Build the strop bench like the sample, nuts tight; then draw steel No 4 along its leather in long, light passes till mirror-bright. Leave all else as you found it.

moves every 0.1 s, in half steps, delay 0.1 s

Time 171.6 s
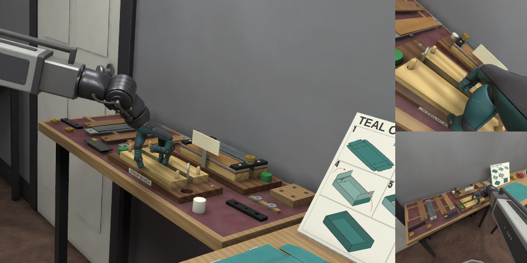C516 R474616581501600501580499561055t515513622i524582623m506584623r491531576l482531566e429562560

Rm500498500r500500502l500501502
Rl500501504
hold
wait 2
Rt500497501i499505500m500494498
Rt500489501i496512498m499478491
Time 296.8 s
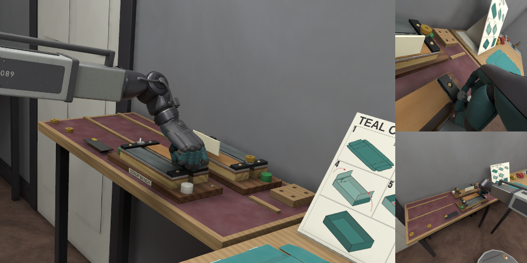C516 R498615563503600504585500447001t518532604i518564605m507533577r492530570l483531562e451561558

Rt500501500i500499500
Rt500499500i500501500l499500500
Rl501500500
Rt500498500i500501500l501500500
Ri500501500l501500500
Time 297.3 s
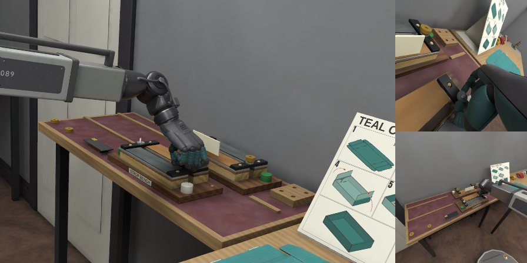C516 R498615563503600504585500447004t518531604i518565605m507533577r492530570l483531562e451561558

Rt500496501i499503500
Rt500497500
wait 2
Rm500501503r500501503l500500502
Rl499501504
R502496500m500502505r499502504l499502504
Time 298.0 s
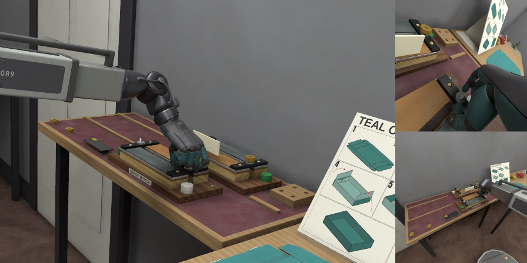C516 R497615563503600504585500447009t518527604i517568606m507534579r492530572l482531564e451561558

R502486500r499501503l500501504
R500474498r499501503
R500464498m499501503l500500502
R502458499r500500502l500500502
R502460499
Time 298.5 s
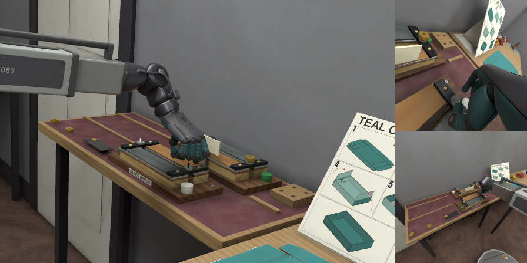C516 R497608563503600504585500447010t518527604i517568606m506536584r491532576l481532568e451555558

R502468499m500501502
R502484500r500500501l501500502
Rm500500502
R502500499
Rm500500501
hold
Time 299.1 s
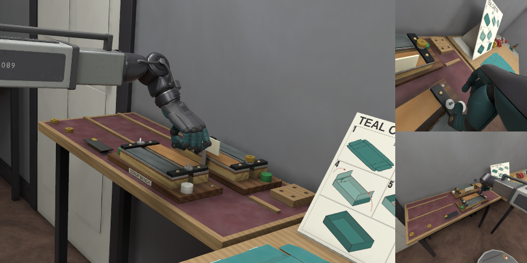C516 R498604563503600504585500447010t518527604i517568606m506536587r491532578l482532570e451552558

hold
hold
R502500499
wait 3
Rt500499502i500502503m500501502
Rt500492509i500511510m499507512
Rt500480516i502523514m498524529
Rt500469515i505530510m499551534
Rt499472509i506521504m501559523
Rm502542508
